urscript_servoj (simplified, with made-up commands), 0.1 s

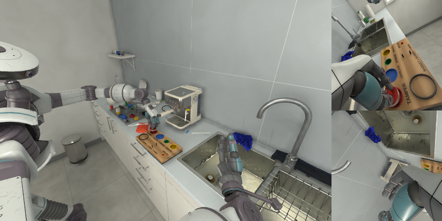R joints 115 91 -111 89 25 54 -117, 683 -591 323, 52 48 70, 47 53 -71, 36, tips 21 30 153, 34 86 155, 9 86 155. L joints 97 37 -80 94 95 -60 -27, 722 16 90, -2 3 -100, -19 98 3, 7, tips 22 -44 153, 34 -73 154, 8 -71 154. Torso joints 488. Base. Camera 218 -811 696, 55 71 -45, 77 -63 -5
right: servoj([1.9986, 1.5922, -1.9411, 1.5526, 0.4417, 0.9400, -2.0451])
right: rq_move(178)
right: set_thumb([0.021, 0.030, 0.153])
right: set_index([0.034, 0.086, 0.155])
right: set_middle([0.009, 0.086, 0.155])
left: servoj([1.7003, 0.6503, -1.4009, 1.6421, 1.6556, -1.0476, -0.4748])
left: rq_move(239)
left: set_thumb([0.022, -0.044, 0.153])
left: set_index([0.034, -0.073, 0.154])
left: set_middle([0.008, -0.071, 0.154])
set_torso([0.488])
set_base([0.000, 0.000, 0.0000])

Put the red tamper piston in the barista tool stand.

right: servoj([1.9988, 1.5927, -1.9408, 1.5534, 0.4407, 0.9397, -2.0447])
left: servoj([1.6886, 0.6419, -1.3955, 1.6338, 1.6600, -1.0414, -0.4997])
left: rq_move(255)
left: set_thumb([0.022, -0.053, 0.150])
left: set_index([0.033, -0.068, 0.153])
left: set_middle([0.008, -0.066, 0.152])
set_base([0.000, 0.000, 0.0005])
